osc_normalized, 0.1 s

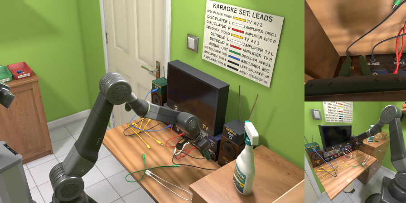R 607 -321 899, 35 -28 -89, 37 92 -15, 22. Base. Camera -393 -850 1822, 66 57 -49, 65 -76 -1

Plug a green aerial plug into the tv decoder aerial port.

[-0.080, 0.144, -0.007, 0.030, -0.022, -0.079, 0.59, 0.000, 0.000, 0.000]
